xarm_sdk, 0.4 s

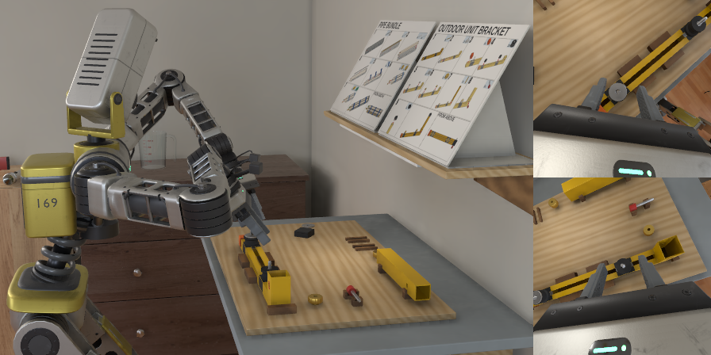R 398 -173 946, 60 -8 -80, -14 -99 0, 56. L 410 88 911, 34 -42 -84, -77 -63 0, 54. Base. Camera 138 -1800 1431, 16 96 -21, 99 -16 -1
right.set_servo_cartesian([398.3, -172.8, 946.4, -179.9, -37.0, -8.1])
right.set_gripper_position(433)
left.set_servo_cartesian([410.1, 87.8, 910.7, 179.9, -33.1, -50.7])
left.set_gripper_position(417)
base.move(0.0, 0.0, 0.0)

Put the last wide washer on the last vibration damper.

right.set_servo_cartesian([398.1, -174.4, 946.1, -179.8, -37.0, -8.2])
left.set_servo_cartesian([410.9, 86.7, 910.5, 179.9, -33.0, -50.6])
base.move(15.2, -1.4, -9.3)
